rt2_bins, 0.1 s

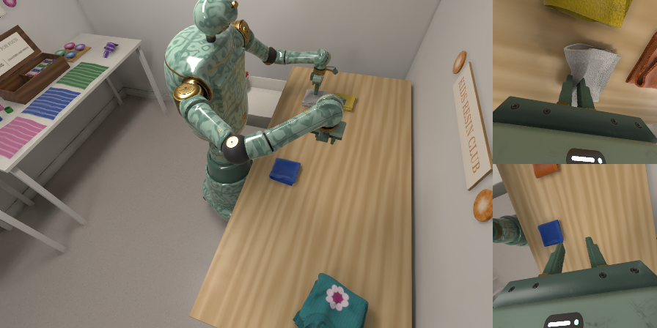R 549 -195 1155, 3 34 -94, 100 -8 1, 40. L 427 438 853, 0 -14 -99, -2 -99 14, 10. Base. Camera 562 -883 1894, -27 54 -80, 94 34 -8

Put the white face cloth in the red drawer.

0 128 128 128 128 128 128 161 127 123 139 128 128 128 242 128 128 128
